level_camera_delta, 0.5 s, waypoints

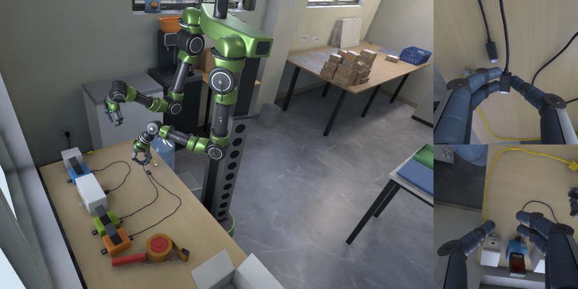R -460 884 1277, 0 100 0, 83 0 -56, 31, tips 0 -24 145, 12 23 146, -12 23 146. L -283 1042 1144, 0 100 1, -92 0 -39, 10, tips 0 13 144, 12 -14 146, -12 -14 146. Base. Camera 1906, 8 60 79, 99 -13 0

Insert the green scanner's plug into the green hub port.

R500500500500500500501t500500500i500500500m500501501 L471498397503405500490t500474486i500523490m500522490 B500500500
